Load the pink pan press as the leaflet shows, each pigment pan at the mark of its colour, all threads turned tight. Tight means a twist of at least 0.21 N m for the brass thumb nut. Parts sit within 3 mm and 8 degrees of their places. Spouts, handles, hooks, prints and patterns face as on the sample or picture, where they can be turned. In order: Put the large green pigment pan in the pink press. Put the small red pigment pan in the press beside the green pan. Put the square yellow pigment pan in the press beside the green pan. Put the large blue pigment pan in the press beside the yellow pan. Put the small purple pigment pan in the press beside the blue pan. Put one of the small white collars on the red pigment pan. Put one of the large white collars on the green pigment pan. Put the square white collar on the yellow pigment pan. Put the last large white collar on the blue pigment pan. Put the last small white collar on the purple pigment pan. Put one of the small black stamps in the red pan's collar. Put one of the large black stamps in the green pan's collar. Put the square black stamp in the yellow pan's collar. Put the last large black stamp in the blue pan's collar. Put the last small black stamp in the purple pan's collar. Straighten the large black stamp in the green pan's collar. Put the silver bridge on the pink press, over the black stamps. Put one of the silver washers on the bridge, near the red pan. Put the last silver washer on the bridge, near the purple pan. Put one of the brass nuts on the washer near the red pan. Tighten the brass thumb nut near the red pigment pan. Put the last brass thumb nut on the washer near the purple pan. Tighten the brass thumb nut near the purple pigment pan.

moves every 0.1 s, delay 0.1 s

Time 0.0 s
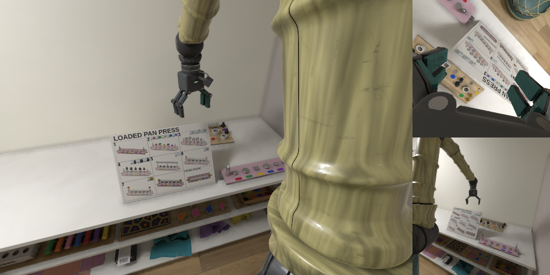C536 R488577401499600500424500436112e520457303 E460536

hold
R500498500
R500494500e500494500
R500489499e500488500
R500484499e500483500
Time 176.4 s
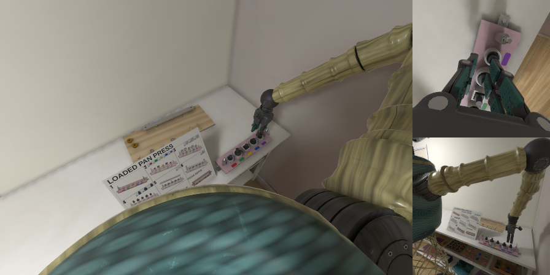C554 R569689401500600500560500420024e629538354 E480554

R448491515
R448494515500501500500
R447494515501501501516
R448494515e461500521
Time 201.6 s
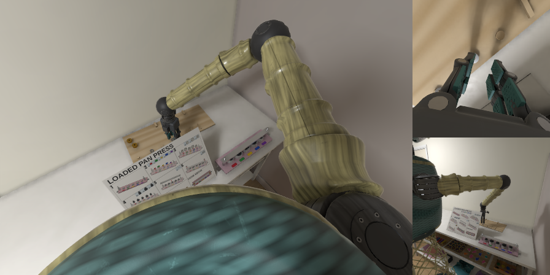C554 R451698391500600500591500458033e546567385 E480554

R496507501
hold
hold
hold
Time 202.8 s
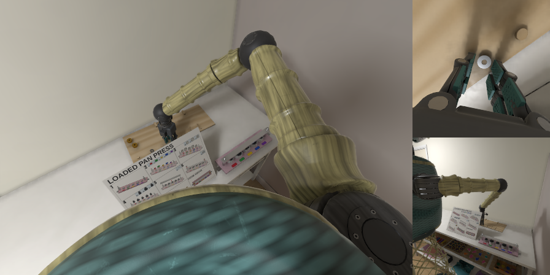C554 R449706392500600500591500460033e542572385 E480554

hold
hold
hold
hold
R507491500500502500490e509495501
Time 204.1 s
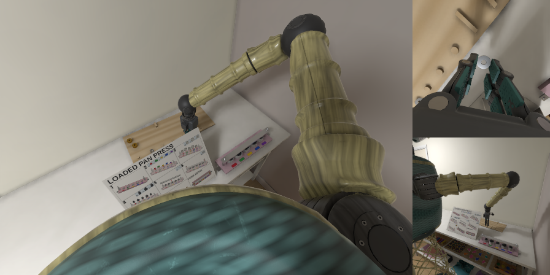C554 R485694394500600500582500443023e577559382 E480554

R551489489500507500500e548488486
R549490480500508500500e547489484
R544488473500508499500e544490483
R537488465500507499500e540491483
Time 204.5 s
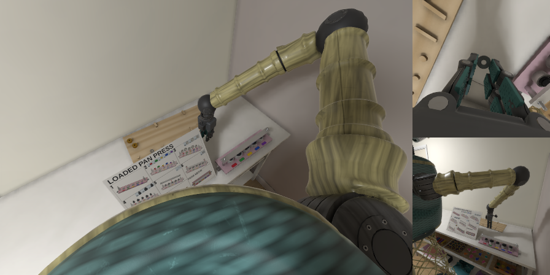C554 R506689386499600501575501434023e599555375 E480554

R531489459499507499500e537493483
R524488454499508500500e530495484
R519489451499508500500e525497486
R514492451500507499500e519502490
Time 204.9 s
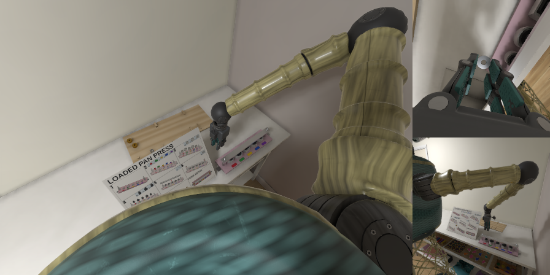C554 R518684367499600500567501425023e613552368 E480554

R511498455500506499500e515508493
R507506469499505500500e507510497
R503511483499503500500
R501508494
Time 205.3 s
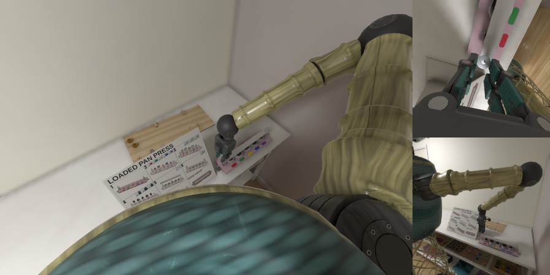C554 R522686353500600500561500421023e617556367 E480554

R499503498
hold
hold
hold
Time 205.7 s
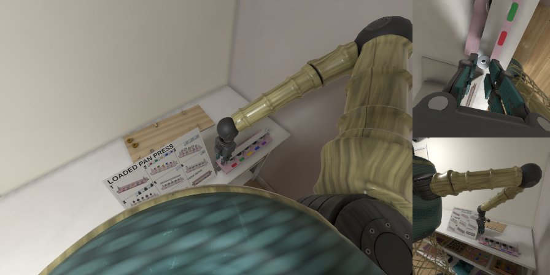C554 R522687352500600500561500421023e617556367 E480554

R500501501
R500503500
R500504499
R499505499
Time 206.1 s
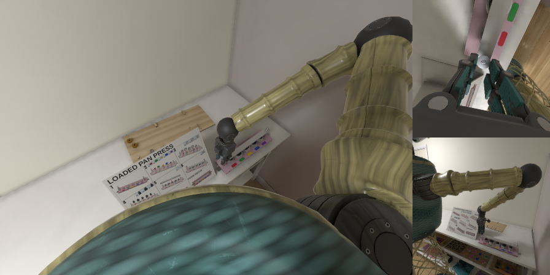C554 R522688352500600500561500421023e616557367 E480554

R499505500
R500505500
R500505500
R500505500
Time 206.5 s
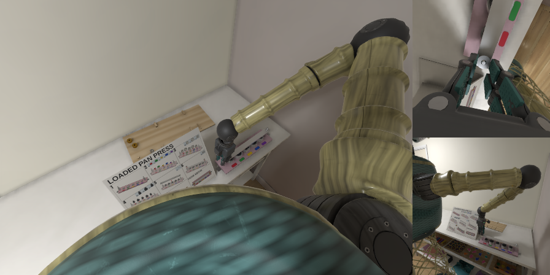C554 R522690352500600500561500421023e615558368 E480554

R499505500
R499505500
hold
hold
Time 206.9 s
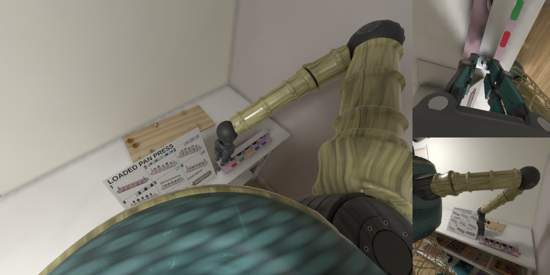C554 R522692352500600500561500421023e614559368 E480554

hold
R500500499500500500510
hold
hold
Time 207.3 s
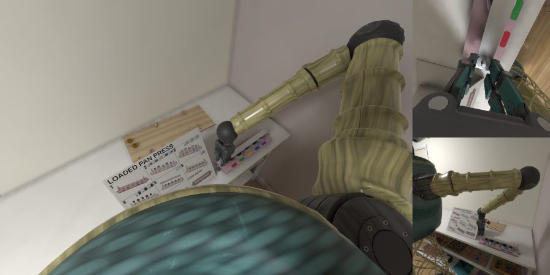C554 R522692352500600500561500421033e614559368 E480554

hold
R500493500
R500483500e508493494
R499476502500501500500
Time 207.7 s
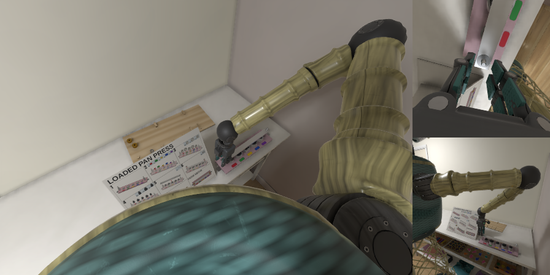C554 R522689352500600500561500421033e616557367 E480554

R498476506
R495481518501502499500
R491490535501504498500e490489504
R487497547501505498500e484494508
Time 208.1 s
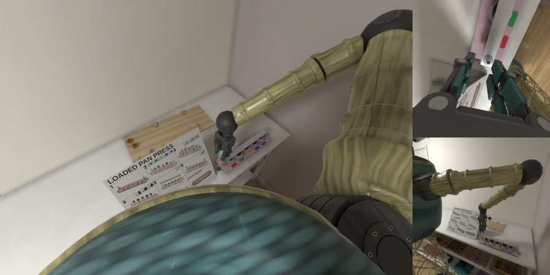C554 R520681361501600501558500419033e616551367 E480554

R484502551501506498500e477497512
R480504550501506498500e470499515
R474504547502505498500e464501517
R466505541502505497500e458504519
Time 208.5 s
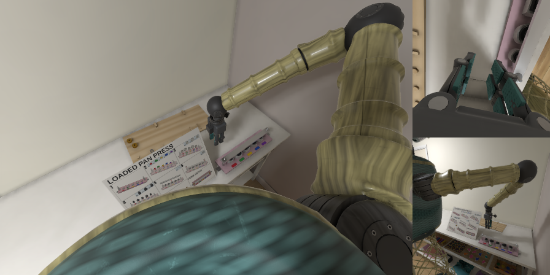C554 R511682383504600502551500414033e603551373 E480554

R458506532502506497500e451505520
R452506521502506498500e446507519
R448506509502505498500e447505516
R446505498502505498500e445505513
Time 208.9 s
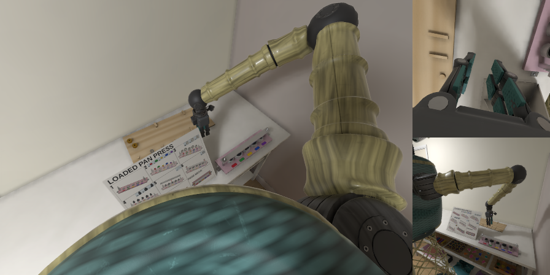C554 R491685393509600503543499410033e580554381 E480554

R446505489502505498500e444506511
R447504485502505499500e446507508
R448505483501506499500e446508505
R449506483501506498500e447511503
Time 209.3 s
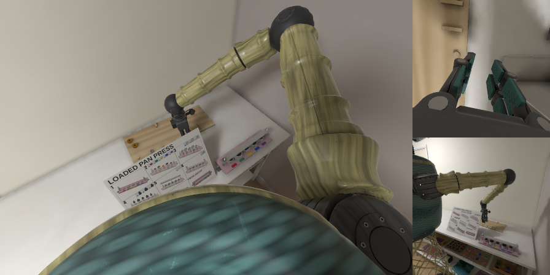C554 R467687387512599504535500406033e556557384 E480554

R448506484501505498500e445509500
R447507484501505498500e446512498
R448507485501506498500e448514496
R449510487501506498500e448514493
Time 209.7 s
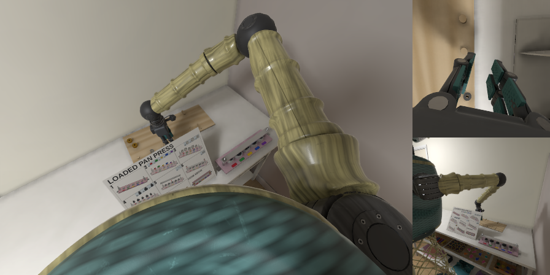C554 R445691380517599504527500404033e532563383 E480554

R453515488501505498500e450518491
R463518491501504499500e461522492
R479518496e477519495
R493515498500501500500
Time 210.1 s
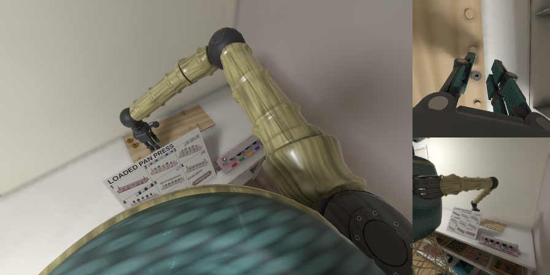C554 R429698376520598504521500402033e515570380 E480554

R499506500
hold
hold
R500504500
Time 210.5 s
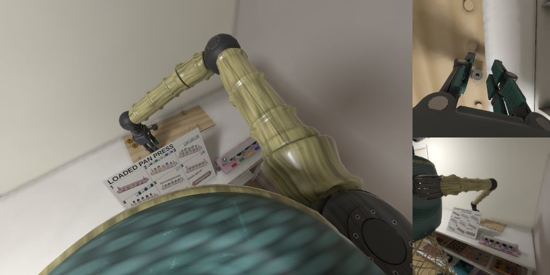C554 R428700376520598504521500402033e514572380 E480554

R501509500
R501512500
R500512501
R500510500
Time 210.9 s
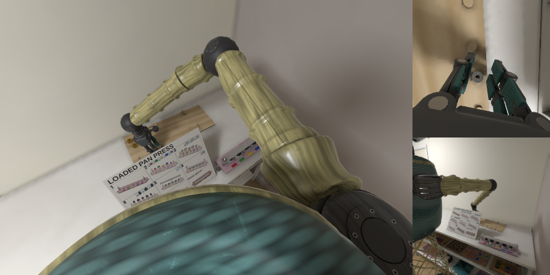C554 R428704376520598504521500402033e513575379 E480554

R500507499
hold
hold
R500499500501500500483
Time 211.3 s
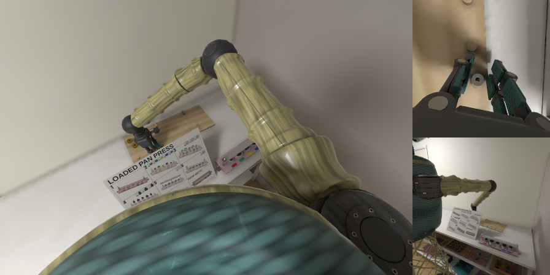C554 R428706376520598504521500402033e512576379 E480554

hold
hold
hold
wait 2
R505492501500500499490e506497503
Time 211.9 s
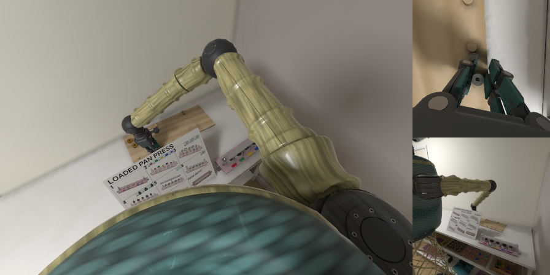C554 R428706376520598505521501402023e512575379 E480554

R513485504500499498500
R528482509500497498500
R541484512500497496500e529479507
R547487514501497495500e533483507
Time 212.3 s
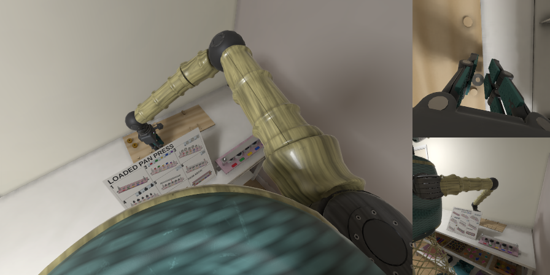C554 R440699380523597506524500403023e521568382 E480554

R550490515501496495500e534484506
R550492515501496495500e534485505
R550492515501496495500e531483503
R551493514501496495500e531484502
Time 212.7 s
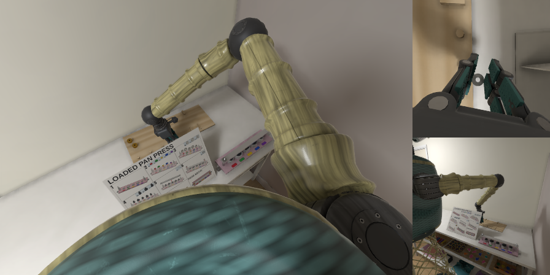C554 R462695386529595509530500405023e536561384 E480554

R551493514501496495500e532485501
R550493514502496495500e532485500
R551493514502496495500e532486499
R550493513502496495500e532486498
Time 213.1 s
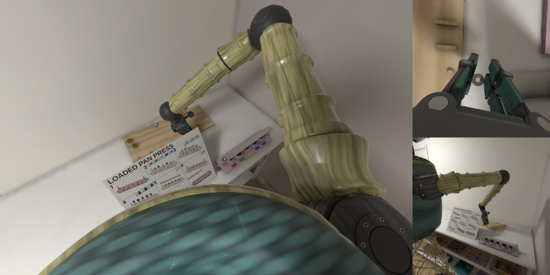C554 R484692393534593513536500407023e551554384 E480554

R550493512502497495500e532486497
R551493511501497495500e532486496
R551492511502496496500e532487495
R551493509502496496500e531488494
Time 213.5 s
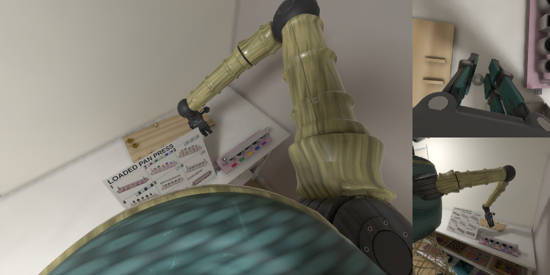C554 R507690398539590518541500409023e566548382 E480554

R551493508502496495500e531489493
R551494506502496495500e531490492
R551494504502497496500e533489490
R552493502502497496500e533489489
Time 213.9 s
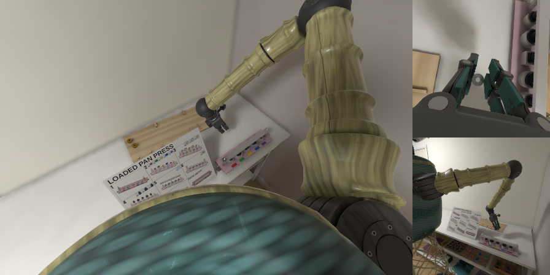C554 R530687401543587523547500412023e581543378 E480554

R553493502502496495500e533489488
R551493502502496495500e533490487
R551493502502496495500e533492486
R551492503503496496500e534490484
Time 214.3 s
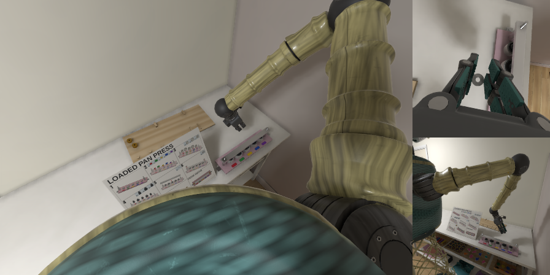C554 R553684402547584528552500415023e596539372 E480554

R552491503503496496500e535490482
R552492502503497496500e534492481
R551493503503497495500e533495481
R550497503502496495500e532497481
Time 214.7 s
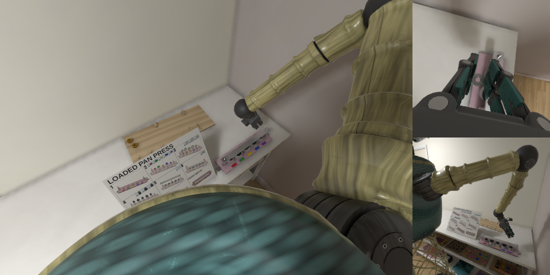C554 R576680404550580535557500418023e612535364 E480554

R545501502502497496500e526499484
R531506501502498497500e517504491
R517510501502498498500e506507499
R506507501e500505502
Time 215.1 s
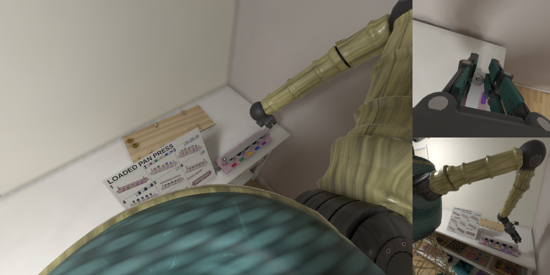C554 R591683405551577539560500420023e620537360 E480554

R500502500
hold
hold
hold
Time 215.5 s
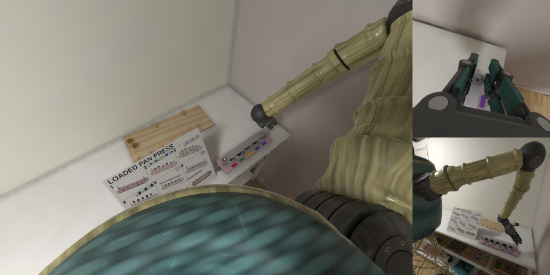C554 R591684405551576539560500420023e620537360 E480554

R499501500
R499503499
R500504499
R500504500
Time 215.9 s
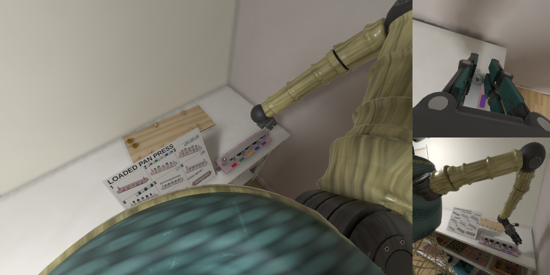C554 R591685405551576539560500420023e620538360 E480554

R499504500
R499505500
R499505500
R500505499
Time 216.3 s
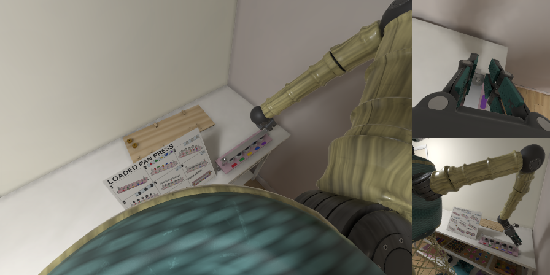C554 R591687405551576539560500420023e619540361 E480554

R500504499
R499504500
hold
hold
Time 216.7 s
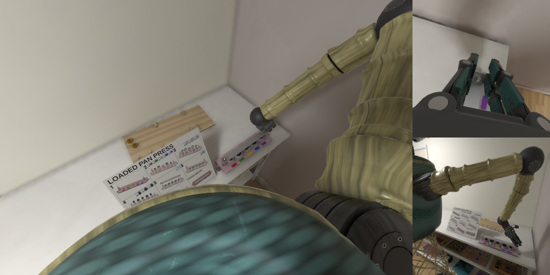C554 R591689405551576539560500420023e618541362 E480554

hold
hold
R500500499500500500510
hold
hold
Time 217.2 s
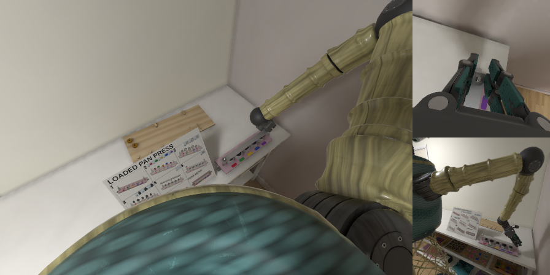C554 R591689405551576539560500420032e618541362 E480554

hold
R498494499e503497497
R497484499e506490493
R488477499498500502500e503484492
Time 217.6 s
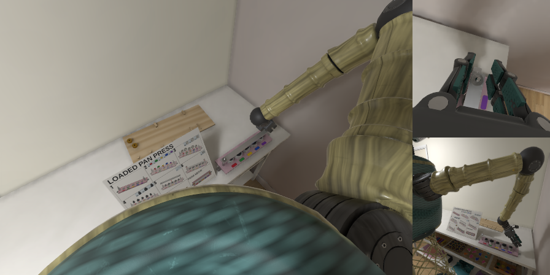C554 R591688404551577539560500420033e619539361 E480554

R474475497497500504500e497482495
R460481495495500506500e490486501
R450491495494500507500e483492508
R445499495494500508500e477499513
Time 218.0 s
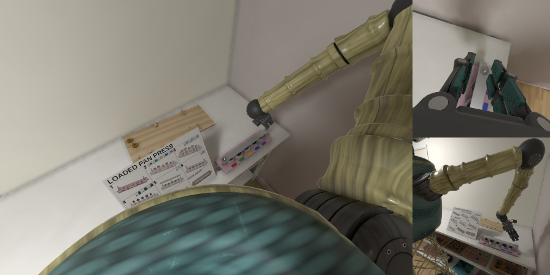C554 R578679403546582535561500420033e616533361 E480554

R444503495494500508500e475502515
R444504495494499508500e475504515
R444505494494499508500e474506515
R444505494494499508503e472507515
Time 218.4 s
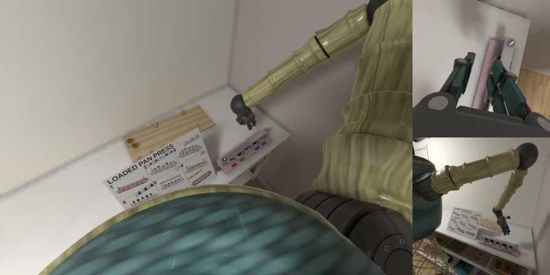C554 R554680401536589527561500421033e604534368 E480554

R443505494494499508500e472507514
R444505494494499507500e471509514
R444505494495499507500e472508513
R444505494496499507500e469510513
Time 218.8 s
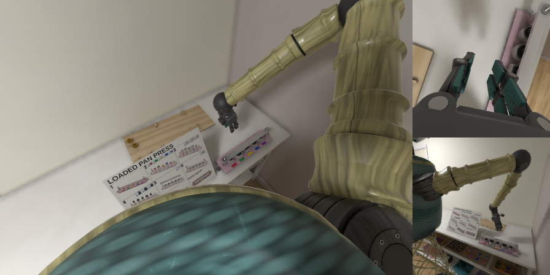C554 R529682398526595520562499422036e590537374 E480554

R444506494496499506500e470510512
R443505494495498506500e469510511
R444505495495498506500e469510510
R444505495496498506500e467513510
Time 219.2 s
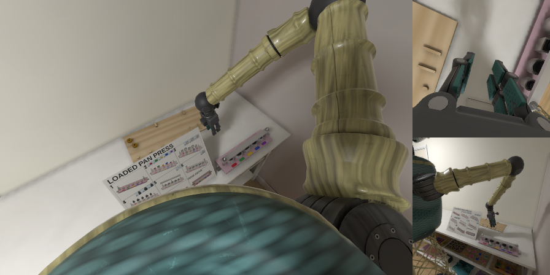C554 R505684395517598513564499423036e576541379 E480554

R445505494497498505500e467513509
R445505494497498505500e466513507
R444505494497498505500e465514506
R445504494497498504500e464514505
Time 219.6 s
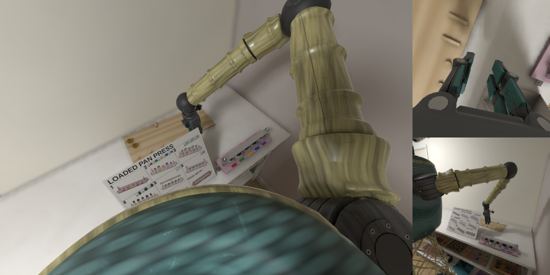C554 R480686393510599509566500425036e560547382 E480554

R445504494497498504500e463515504
R444504495497498504500e464517503
R445505495498498503500e463519502
R446505495498498503500e461517500
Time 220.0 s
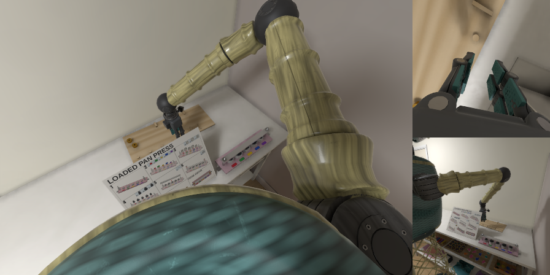C554 R455688390505600504568499427036e543554384 E480554

R446505494498497503500e461516498
R445504494499497502500e459516496
R445504494499498502500e461518495
R446504494499497502500e459518493
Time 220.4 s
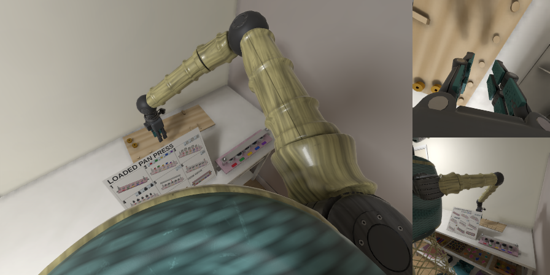C554 R431690387502600501571499429036e525562382 E480554

R446505495500497502500e457519491
R446508495500497501500e458523489
R447511495500497501500
R458515496
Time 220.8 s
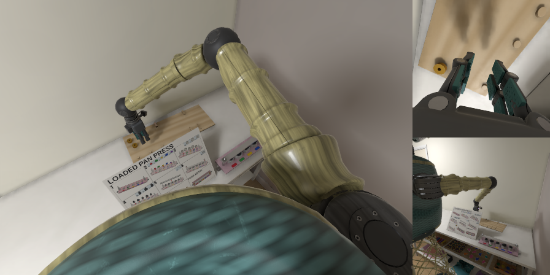C554 R407693385501600499574499433036e506572377 E480554

R473516497501499501500
R488512499501499501500
R497506500
hold
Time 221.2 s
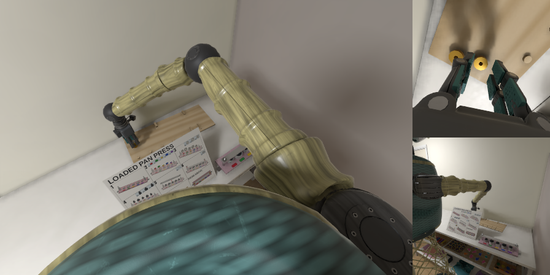C554 R397699384500600500575500434036e498577374 E480554

R501500500500500500500
hold
hold
hold
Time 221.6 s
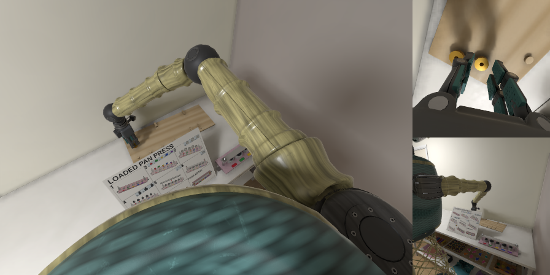C554 R397699384500600500575500434036e498577374 E480554

hold
R501500500
Re503502501
hold
R500500500
hold
